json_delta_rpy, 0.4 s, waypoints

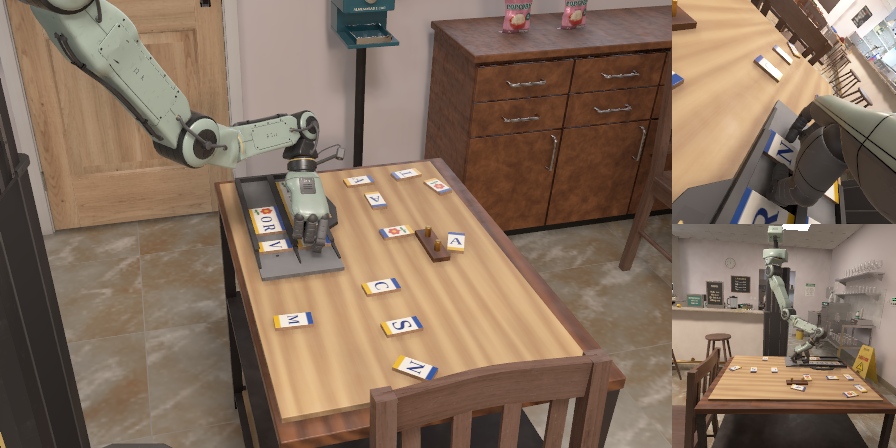R 444 305 24, -9 -4 -100, 21 -98 2, 23, tips 21 27 129, 23 85 130, 8 54 76, -14 52 67. Base. Camera 470 -1107 944, 2 85 -52, 100 -1 1

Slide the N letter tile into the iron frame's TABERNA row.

{"arm": {"position": {"x": -0.3, "y": 0.1, "z": -1.4}, "rotation": {"roll": -0.1, "pitch": 0.1, "yaw": 0.0}, "grip": 0.32, "thumb": {"thumb_x": -0.7, "thumb_y": -11.4, "thumb_z": 2.9}, "index": {"index_x": -1.7, "index_y": 7.8, "index_z": 2.7}, "middle": {"middle_x": 0.0, "middle_y": -1.4, "middle_z": 12.3}, "ring": {"ring_x": 0.1, "ring_y": -3.1, "ring_z": 11.0}}}
